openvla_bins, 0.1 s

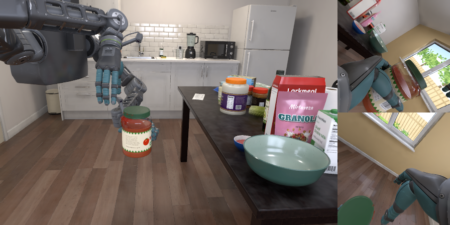R -155 -50 670, -2 95 30, 4 30 -95, 96, tips 16 -12 123, 21 102 125, 5 106 126, -12 107 121. L -104 58 779, -4 23 -97, -100 -8 2, 92, tips 9 8 124, 18 -99 126, 3 -99 125, -12 -100 122. Base. Camera 423, 2 -95 -30

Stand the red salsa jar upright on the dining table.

127 128 125 128 128 128 255 128 128 128 128 128 128 128 128 128 128 128 128 141 124 140 128 124 127 206 128 128 128 128 128 128 128 128 128 128 128 128 128 128 128
